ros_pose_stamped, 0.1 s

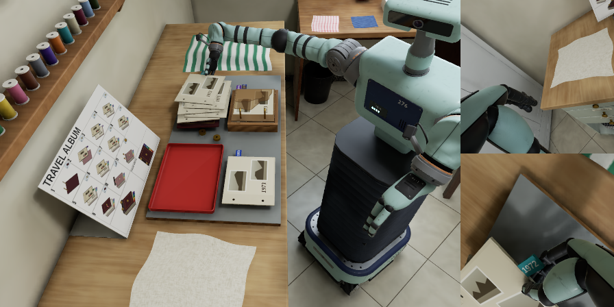R 380 -676 977, 75 66 -4, -3 -3 -100, 4, tips 14 32 104, 20 48 105, 5 48 105. L 497 259 1205, 0 0 -100, -100 0 0, 81, tips 13 10 103, 18 -89 104, 3 -90 105. Base. Camera 903 391 1798, -32 -58 -75, -82 56 -8
right_pose: {position: {x: 0.3798, y: -0.6763, z: 0.9773}, orientation: {x: -0.657, y: 0.297, z: -0.290, w: 0.629}}
right_gripper: {position: 0.0038}
right_thumb: {thumb_x: 0.0136, thumb_y: 0.0317, thumb_z: 0.1040}
right_index: {index_x: 0.0201, index_y: 0.0481, index_z: 0.1054}
right_middle: {middle_x: 0.0053, middle_y: 0.0481, middle_z: 0.1046}
left_pose: {position: {x: 0.4974, y: 0.2586, z: 1.2051}, orientation: {x: 0.708, y: -0.706, z: -0.001, w: 0.001}}
left_gripper: {position: 0.0806}
left_thumb: {thumb_x: 0.0127, thumb_y: 0.0103, thumb_z: 0.1033}
left_index: {index_x: 0.0178, index_y: -0.0890, index_z: 0.1043}
left_middle: {middle_x: 0.0035, middle_y: -0.0895, middle_z: 0.1052}
base: {forward: 0.0000, left: 0.0000, turn_left: 0.000}

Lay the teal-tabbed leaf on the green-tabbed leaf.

right_pose: {position: {x: 0.3799, y: -0.6762, z: 0.9769}, orientation: {x: -0.668, y: 0.302, z: -0.284, w: 0.618}}
right_gripper: {position: 0.0192}
right_thumb: {thumb_x: 0.0137, thumb_y: 0.0239, thumb_z: 0.1042}
right_index: {index_x: 0.0202, index_y: 0.0559, index_z: 0.1055}
right_middle: {middle_x: 0.0053, middle_y: 0.0563, middle_z: 0.1052}
left_pose: {position: {x: 0.4970, y: 0.2586, z: 1.2053}, orientation: {x: 0.708, y: -0.707, z: 0.000, w: 0.001}}
